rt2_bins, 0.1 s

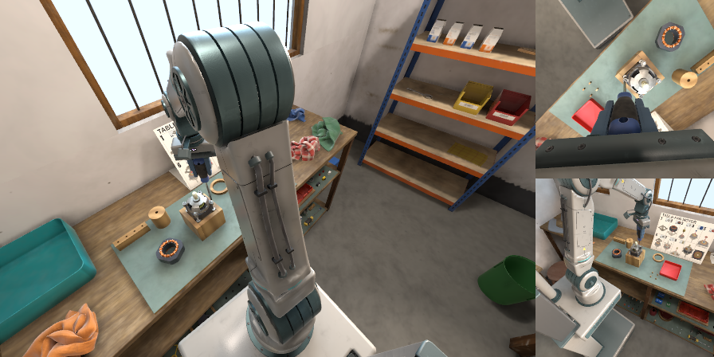R 483 -48 302, 0 0 -100, 50 87 0, 31. Base. Camera -15 99 781, 53 -43 -73, -63 -77 0

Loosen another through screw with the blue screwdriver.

0 128 128 129 128 128 88 255 128 128 128
